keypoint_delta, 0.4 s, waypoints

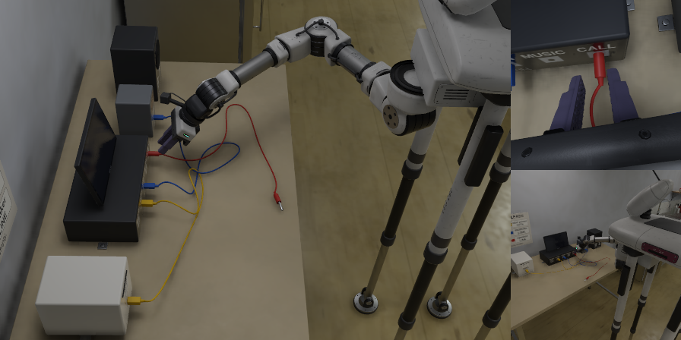R -204 1224 1275, -61 79 -8, -13 0 99, 25. Base. Camera 1304, 3 72 70, 100 -4 0

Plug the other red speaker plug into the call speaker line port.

R550485515540500447503500434 B500500500
